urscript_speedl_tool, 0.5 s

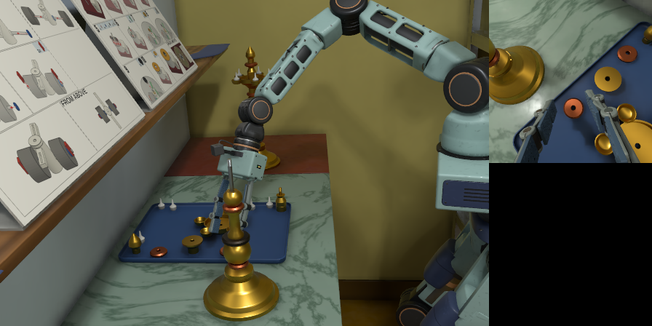R -82 558 1057, -30 86 -41, -81 0 59, 53. Base. Camera 630, -3 36 93, 100 7 0

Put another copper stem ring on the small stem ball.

speedl(in_tool([-0.021, -0.001, 0.036, 0.00, 0.00, 0.00]), a=5)
rq_move(157)
set_base([0.000, 0.000, 0.000])
